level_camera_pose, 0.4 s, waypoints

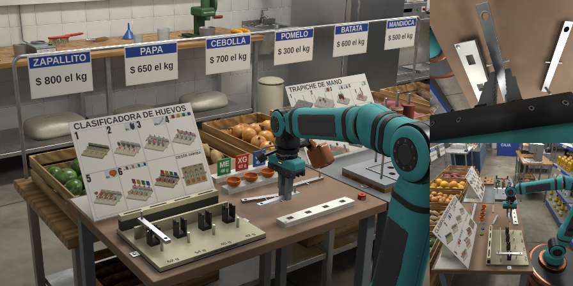R 208 706 1603, 0 100 0, -59 0 81, 15. Camera 767, 0 32 95, 100 0 0
R552676651500600500441500581015

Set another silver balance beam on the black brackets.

R529666640500600500412500547000
